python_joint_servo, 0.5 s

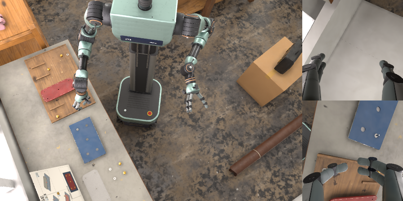R joints -17 21 108 12 -75 41, 392 -349 949, 28 -10 -96, 79 -54 28, 20, tips 0 -19 130, 12 18 131, -12 18 131. L joints -48 25 136 -58 -40 19, 385 371 1171, 90 36 -23, -43 78 -45, 126, tips 0 75 145, 12 -74 147, -12 -74 147. Torso joints 945. Base. Camera 922 61 2539, -37 2 -93, -11 99 7
right.servo_j([-0.291, 0.362, 1.889, 0.216, -1.313, 0.711])
right.gripper.move(0.020)
right.move_thumb(0.000, -0.019, 0.130)
right.move_index(0.012, 0.018, 0.131)
right.move_middle(-0.012, 0.018, 0.131)
left.servo_j([-0.839, 0.435, 2.378, -1.017, -0.702, 0.325])
left.gripper.move(0.126)
left.move_thumb(0.000, 0.075, 0.145)
left.move_index(0.012, -0.074, 0.147)
left.move_middle(-0.012, -0.074, 0.147)
torso.move(0.945)
base.move(0.000, 0.000, 0.000)

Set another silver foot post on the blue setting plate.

right.servo_j([-0.609, 0.384, 2.059, 0.151, -1.210, 0.924])
right.move_index(0.012, 0.019, 0.131)
left.servo_j([-0.838, 0.435, 2.378, -1.015, -0.702, 0.323])
